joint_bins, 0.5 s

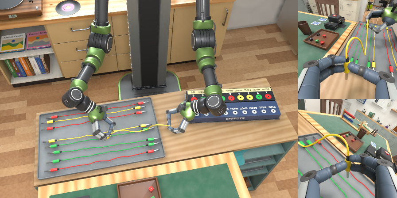R joints 22 16 78 51 -96 -7, 674 -261 120, 81 42 -42, 59 -64 49, 4, tips 0 -9 126, 12 12 131, -12 12 131. L joints -2 32 56 62 -106 10, 668 -2 138, 35 -77 -54, -92 -39 -5, 3, tips 0 9 125, 12 -11 131, -12 -12 130. Torso joints 617. Base. Camera 1319 -158 1269, -58 6 -81, 11 99 0

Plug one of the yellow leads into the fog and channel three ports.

97 118 121 205 177 150 0 128 128 128 128 128 128 128 128 128 151 113 133 180 146 87 0 128 128 128 128 128 128 128 128 128 128 128 128 128
